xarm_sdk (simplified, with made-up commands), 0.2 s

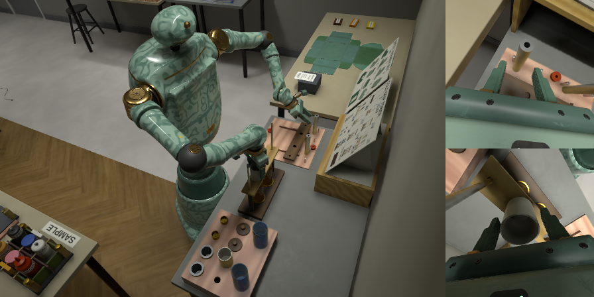R 415 -57 215, -1 1 -100, -92 40 1, 70. L 434 464 107, 66 26 -71, 36 -93 0, 46. Base. Camera 866 -772 1234, -46 53 -72, 82 56 -11
right.set_servo_cartesian([415.4, -56.9, 214.8, 179.5, 0.2, -113.7])
right.set_gripper_position(542)
left.set_servo_cartesian([434.4, 463.8, 107.4, -179.9, -44.9, 21.1])
left.set_gripper_position(359)
base.move(0.0, 0.0, 0.0)

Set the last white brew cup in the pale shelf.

right.set_servo_cartesian([415.6, -57.8, 235.8, 179.5, 0.2, -113.7])
left.set_servo_cartesian([434.6, 464.1, 107.8, -179.9, -44.9, 21.1])
base.move(0.0, 0.1, 0.0)
